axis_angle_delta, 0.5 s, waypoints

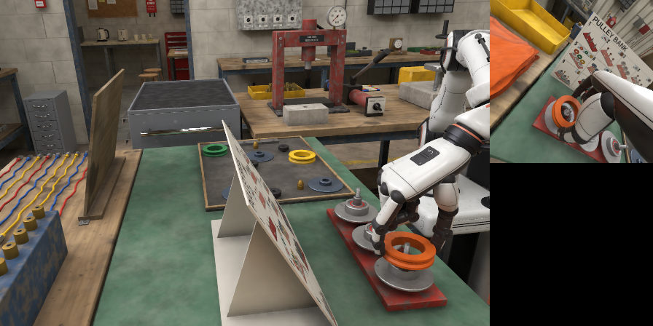R 487 551 98, 0 -1 -100, 100 -3 0, 56, tips 21 14 177, 21 119 178, 9 64 89, -15 61 79, -31 60 72. Base. Camera 854 1090 501, -12 -92 -37, -99 14 -3

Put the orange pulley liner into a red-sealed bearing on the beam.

position: 0.0 -0.1 -2.2; rotation: 0.95 -0.23 -0.21 0.1; gripper: 4.1; thumb: 0.1 2.6 -0.3; index: 0.2 -2.7 -0.3; middle: 0.0 0.0 0.0; ring: 0.0 0.0 0.0; little: 0.1 0.0 0.0
base: 0.0 0.0 0.0
